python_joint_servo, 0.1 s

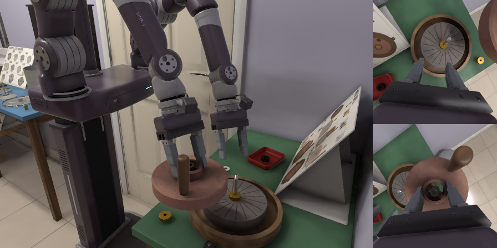R joints -1 8 49 93 -49 14 -107, 482 -225 198, 35 -17 -92, -44 -90 0, 56. L joints -21 45 13 97 82 10 76, 516 -30 140, 31 -30 -90, -71 -71 0, 54. Torso joints 764. Base. Camera 717 -644 515, -46 79 -41, 87 49 -1
right.servo_j([-0.013, 0.137, 0.852, 1.627, -0.862, 0.237, -1.862])
right.gripper.move(0.056)
left.servo_j([-0.370, 0.790, 0.221, 1.691, 1.433, 0.174, 1.330])
left.gripper.move(0.054)
torso.move(0.764)
base.move(0.000, 0.000, 0.000)

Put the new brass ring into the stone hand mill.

right.servo_j([-0.104, 0.220, 0.755, 1.613, -0.801, 0.253, -1.922])
right.gripper.move(0.046)
left.servo_j([-0.298, 0.538, 0.733, 1.506, 1.824, 0.186, 0.913])
